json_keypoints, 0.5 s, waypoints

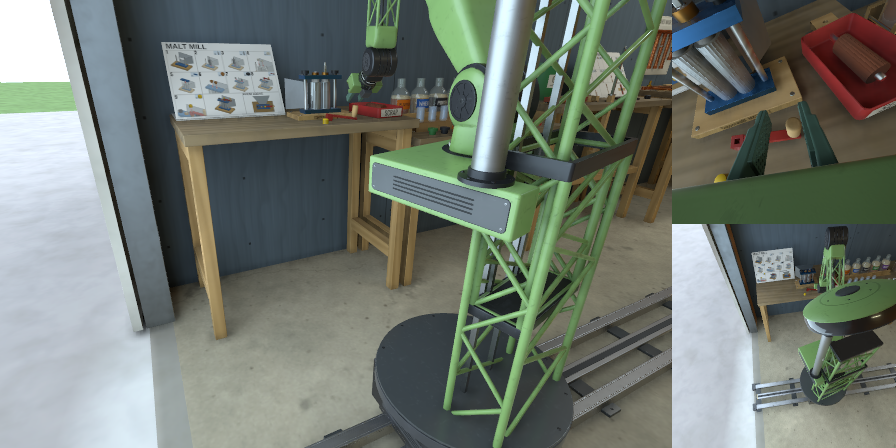R 745 -240 876, 79 -28 -54, -35 -94 -2, 36. Base. Camera -367 773 1018, 70 -59 -40, -64 -77 1
{"arm": {"points": [649.7, -206.4, 940.7, 754.6, -213.9, 876.6, 735.3, -266.1, 875.2]}, "base": [0.0, 0.0, 0.000]}

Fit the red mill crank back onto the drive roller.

{"arm": {"points": [680.0, -191.9, 969.9, 751.8, -187.2, 869.9, 753.8, -241.0, 884.3]}, "base": [0.0, 0.2, 0.000]}
